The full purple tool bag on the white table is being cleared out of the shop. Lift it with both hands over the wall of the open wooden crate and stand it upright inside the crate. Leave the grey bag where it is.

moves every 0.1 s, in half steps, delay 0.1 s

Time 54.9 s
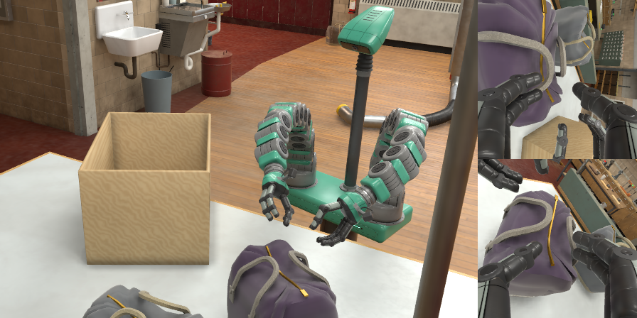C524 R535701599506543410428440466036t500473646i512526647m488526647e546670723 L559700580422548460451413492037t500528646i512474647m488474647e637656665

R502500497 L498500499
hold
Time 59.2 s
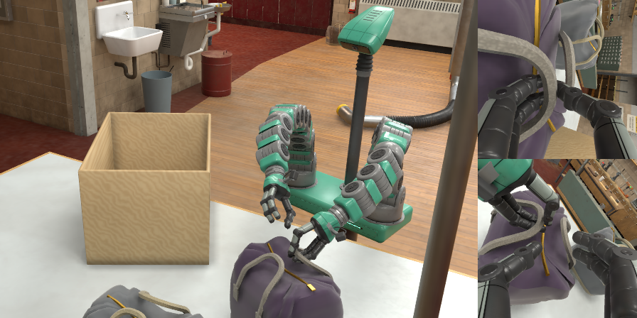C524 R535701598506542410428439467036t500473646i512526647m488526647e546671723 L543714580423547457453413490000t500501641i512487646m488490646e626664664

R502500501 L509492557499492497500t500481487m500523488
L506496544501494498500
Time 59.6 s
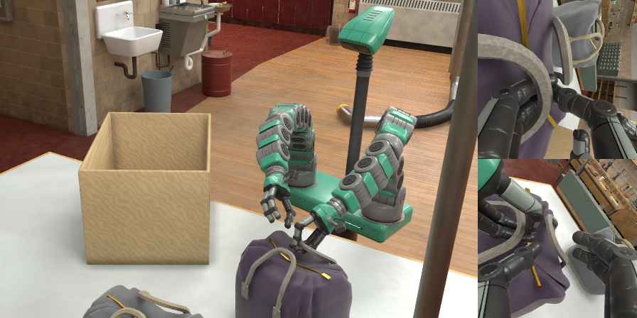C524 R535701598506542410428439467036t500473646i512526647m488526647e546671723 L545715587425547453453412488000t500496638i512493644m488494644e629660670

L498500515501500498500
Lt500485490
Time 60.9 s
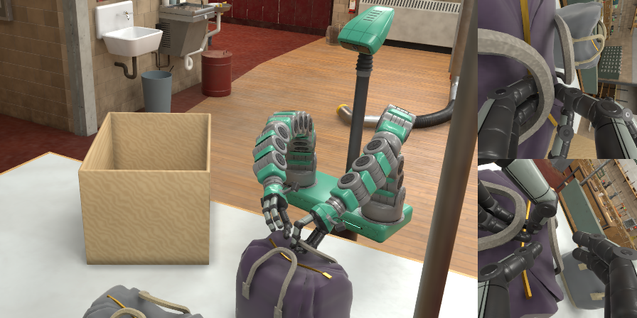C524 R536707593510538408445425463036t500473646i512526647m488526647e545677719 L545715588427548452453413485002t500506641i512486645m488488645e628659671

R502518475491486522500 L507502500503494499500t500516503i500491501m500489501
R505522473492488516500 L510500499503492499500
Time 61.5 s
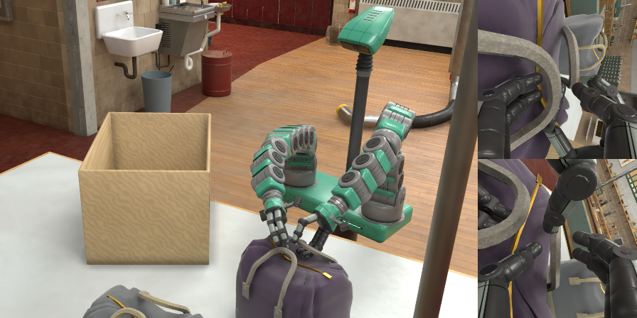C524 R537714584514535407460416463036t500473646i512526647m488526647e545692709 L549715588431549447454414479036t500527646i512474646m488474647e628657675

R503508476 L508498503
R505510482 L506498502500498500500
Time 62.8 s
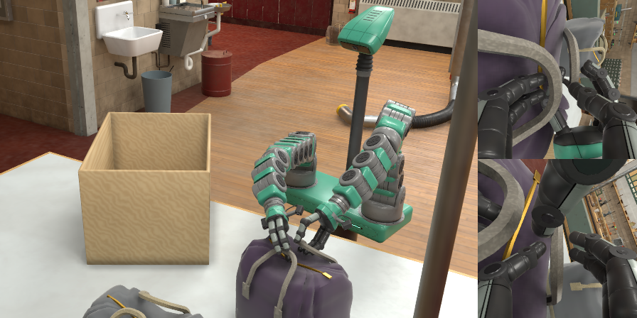C524 R537715579514534407460416463025t500479646i512521647m488521647e545700704 L550715588432550446455414478025t500521646i512479646m488479647e629656676

Rt500505500i500495500m500495500 Lt500495500i500504500m500505500
Rt500505500i500495500m500495500 Lt500495500i500505500m500505500
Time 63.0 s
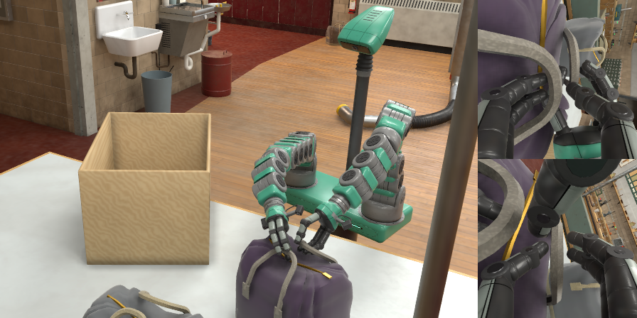C524 R537715579514534407460416463019t500482646i512518647m488518647e545700704 L550715588432550446455414478019t500518646i512482646m488482647e629656676

Rt500505500i500495500m500495500 Lt500495500m500505500
Rt500505500i500495500m500495500 Lt500495500i500505500m500505500
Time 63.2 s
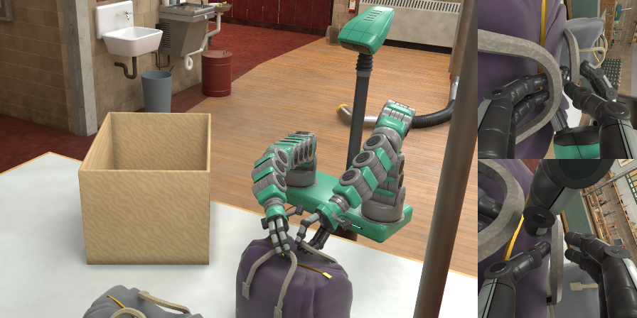C524 R537715579514534407460416463013t500485646i512515647m488515647e545700704 L550715588432550446455414478013t500515646i512484647m488485647e629656676

Rt500505500i500498500m500495500 Lt500495500i500500501m500505500
Rt500500499i500500499m500495500 Lt500497500i500499500m500505500
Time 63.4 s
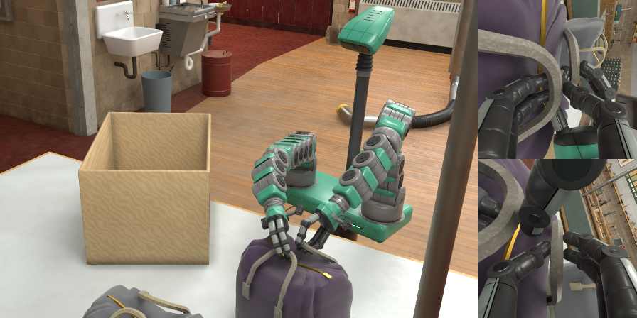C524 R537715579514534407460416463010t500486646i512515647m488512647e545700704 L550715588432550446455414478010t500513646i512485647m488487647e629656676

Ri500500499m500495500 Lt500498499i500502499m500501499
Rm500495500 Lt500487493i500512495m500510495
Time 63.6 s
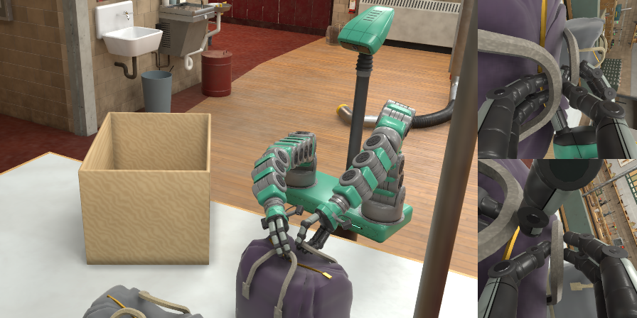C524 R537715579514534407460416463010t500486646i512515647m488510647e545700704 L550715588432550446455414478010t500512646i512484647m488487647e629656676

Rm500495500 Lt500476486i500521491m500519490
Rt500507497i500495498m500495497 L500500500t500470480i500525488m500524487
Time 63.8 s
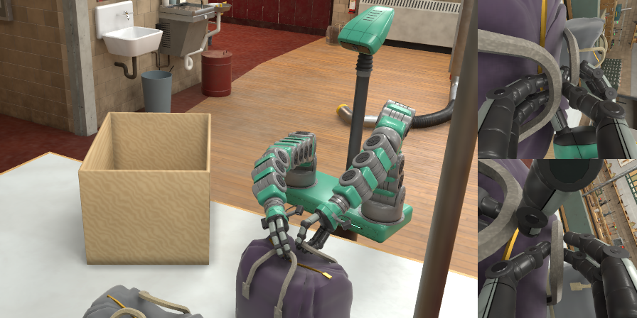C524 R537715579514534407460416463009t500485645i512515646m488507647e545700704 L550715588432550446455414478007t500511645i512486646m488488646e628656676

Rt500517493i500487495m500490494 Lt500471482i500523489m500523489
Rt500515494i500488496m500492495
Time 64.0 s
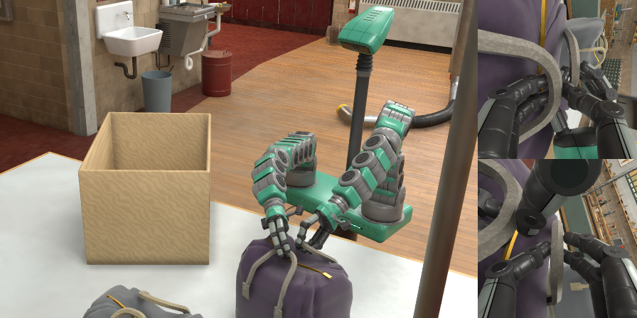C524 R537716579514534407460416463004t500488644i512515646m488503644e545700704 L549715588432550446455414478003t500509644i512488646m488490645e628657675

hold
R499498502t500514494i500486495m500496499
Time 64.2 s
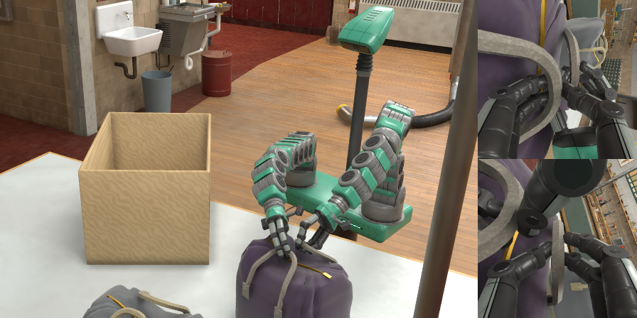C524 R537716579514534407460416463001t500489644i512514646m488499643e545700704 L549715588432550446455414478002t500509644i512488646m488491645e628657675

Rt500517492i500484494m500495498
Rt500519490i500482492m500493496
Rt500520489i500481492m500493496
Rt500523487i500478490m500491495
R499494502t500526485i500475489m500489494 L505494503
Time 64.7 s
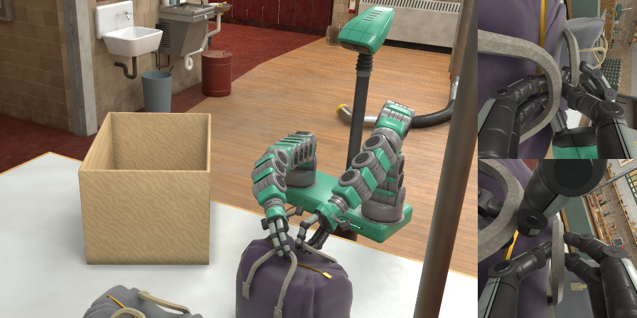C524 R537716579514534407460416463000t500489644i512514646m488498642e545700704 L549715588432550446455414478002t500509644i512488646m488491645e628657675

R499486502t500528483i500474487m500488493 L505488503
R499476502m500489494 L505478503500502500500
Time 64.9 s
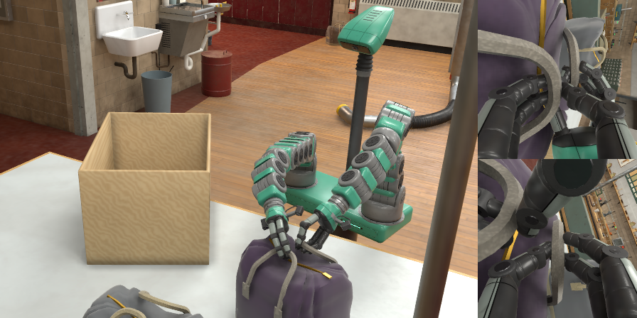C524 R537716579514534407460416463000t500489644i512513646m488497641e545700704 L549715588432550447454414478002t500508644i512488646m488490646e628656675

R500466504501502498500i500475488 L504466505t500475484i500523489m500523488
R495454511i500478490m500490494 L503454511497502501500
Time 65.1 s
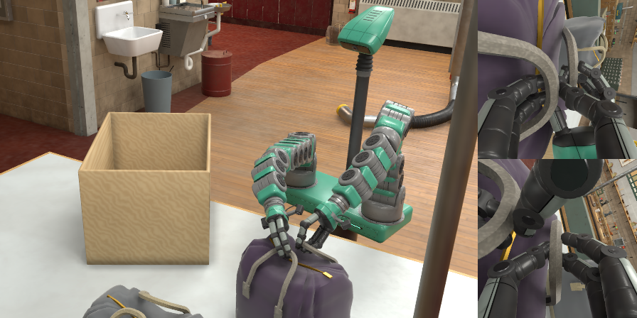C524 R538714579514535408459417462000t500487645i512510645m488494641e545700704 L549714588431550447454414478000t500504642i512485647m488488647e627656676

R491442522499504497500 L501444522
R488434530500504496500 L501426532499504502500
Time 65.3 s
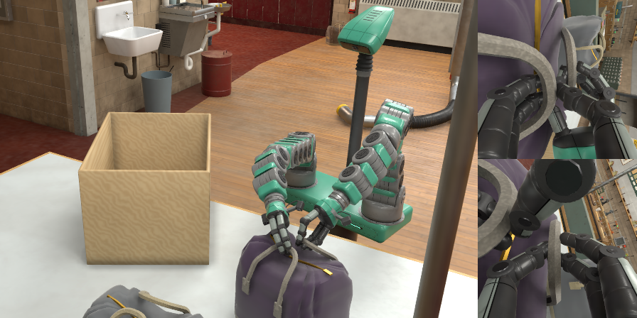C524 R537711580514535407459417462000t500488645i512506644m488493640e545699704 L549711589431550447454414479000t500498639i512487646m488489646e627655676

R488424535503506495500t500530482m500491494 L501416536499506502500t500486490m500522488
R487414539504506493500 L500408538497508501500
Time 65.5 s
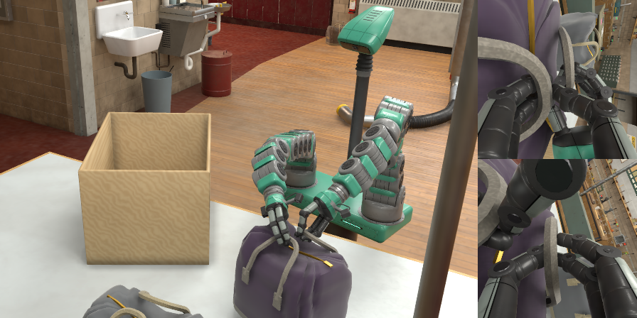C524 R536704584512536407456418462000t500489644i512505643m488493640e544690709 L548703593429549449455413480000t500498639i512487646m488490646e628650681

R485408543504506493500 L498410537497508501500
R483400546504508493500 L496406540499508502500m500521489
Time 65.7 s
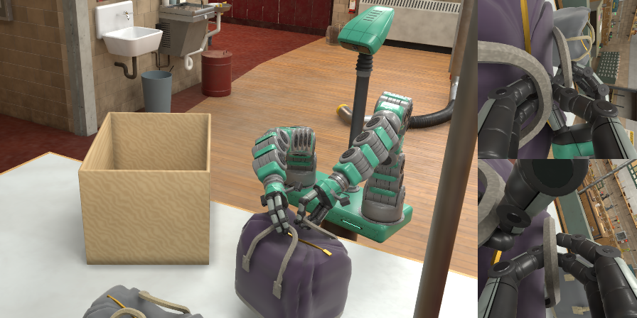C524 R535697588511537408454420462000t500489644i512504643m488493640e544683712 L547695597428548451455413482000t500497639i512487646m488491645e628646685

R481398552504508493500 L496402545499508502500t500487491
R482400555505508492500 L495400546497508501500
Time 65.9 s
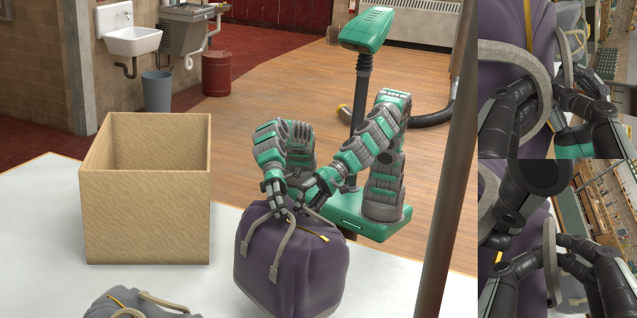C524 R534688593509538408451422463000t500489644i512504643m488493640e544676716 L546687601426548453455413483000t500497638i512487646m488490645e628643689

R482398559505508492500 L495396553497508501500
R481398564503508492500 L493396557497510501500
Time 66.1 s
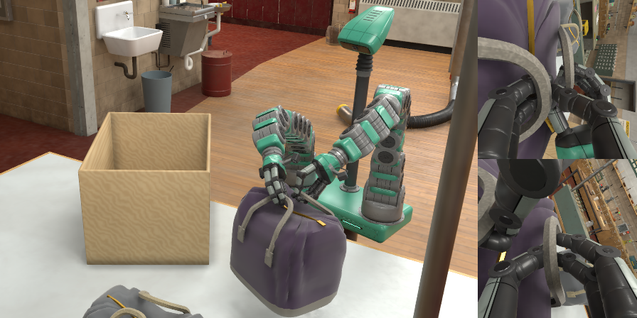C524 R532679598507539408447424463000t500489644i512504643m488493640e544670721 L545678606424547454455412485000t500496638i512487646m488490645e628639694

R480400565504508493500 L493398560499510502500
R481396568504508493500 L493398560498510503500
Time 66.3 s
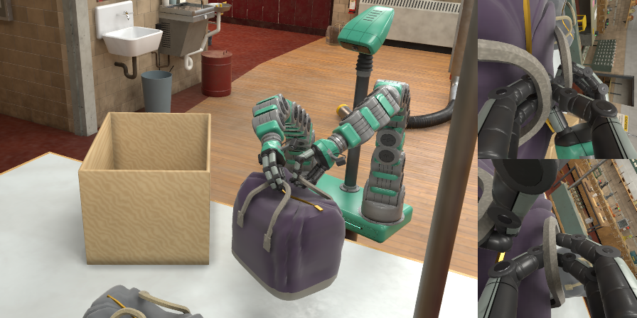C524 R531671605506540408444425464000t500489644i512504643m488493640e544663726 L543669612422546457455412487000t500497638i512487646m488490645e628635698

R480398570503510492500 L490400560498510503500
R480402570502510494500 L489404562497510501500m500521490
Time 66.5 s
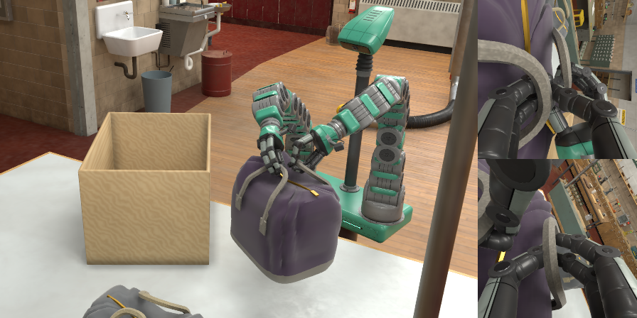C524 R529663612503541409441427465000t500489644i512504643m488493640e545657732 L542661618420545460455411488000t500496638i512487646m488491645e629632702

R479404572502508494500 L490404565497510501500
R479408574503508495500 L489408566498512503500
